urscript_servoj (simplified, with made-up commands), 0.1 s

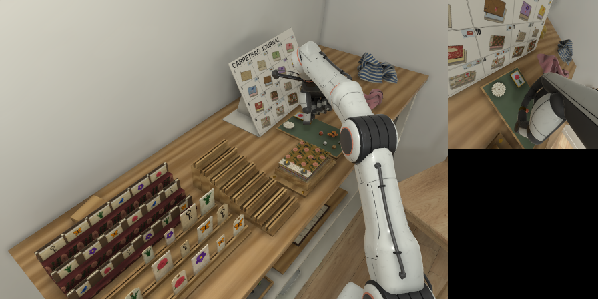R joints 41 42 53 -45 86 10, 565 -506 859, -24 22 -94, 23 -93 -28, 2, tips 25 50 154, 26 82 157, 9 64 91, -14 60 81, -31 59 74. Torso joints 326. Base. Camera 92 474 1634, 52 -56 -65, -75 -66 -3
servoj([0.7096, 0.7394, 0.9335, -0.7864, 1.4987, 0.1696])
rq_move(252)
set_thumb([0.025, 0.050, 0.154])
set_index([0.026, 0.082, 0.157])
set_middle([0.009, 0.064, 0.091])
set_ring([-0.014, 0.060, 0.081])
set_little([-0.031, 0.059, 0.074])
set_torso([0.326])
set_base([0.000, 0.000, 0.0000])

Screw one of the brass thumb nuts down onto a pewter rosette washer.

servoj([0.7210, 0.7125, 0.9500, -0.6749, 1.4958, -0.0885])
rq_move(255)
set_thumb([0.025, 0.055, 0.152])
set_index([0.027, 0.077, 0.155])
set_middle([0.009, 0.064, 0.090])
set_ring([-0.014, 0.061, 0.080])
set_little([-0.031, 0.059, 0.073])
